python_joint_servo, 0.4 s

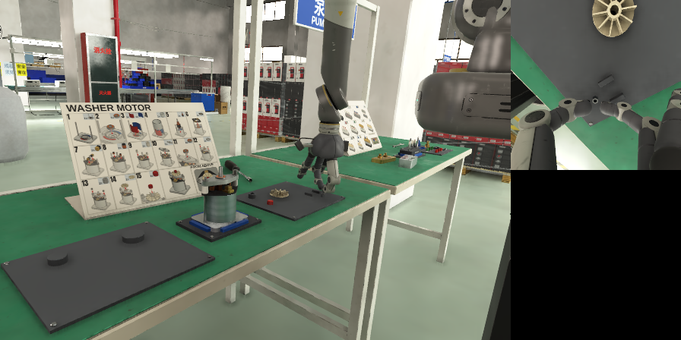R joints 33 52 -14 115 35 20 -31, 378 -328 23, 0 0 -100, 58 -81 0, 12, tips 0 -19 158, 30 125 157, 0 17 160, -30 125 157. Torso joints 880. Base. Camera 184 688 328, 37 -90 -24, -92 -39 5
arm.servo_j([0.578, 0.911, -0.247, 2.012, 0.612, 0.350, -0.548])
arm.gripper.move(0.012)
arm.move_thumb(0.000, -0.019, 0.158)
arm.move_index(0.030, 0.125, 0.157)
arm.move_middle(0.000, 0.017, 0.160)
arm.move_ring(-0.030, 0.125, 0.157)
torso.move(0.880)
base.move(0.000, 0.000, 0.000)

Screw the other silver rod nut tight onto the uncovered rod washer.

arm.servo_j([0.595, 0.937, -0.227, 1.999, 0.624, 0.326, -0.552])
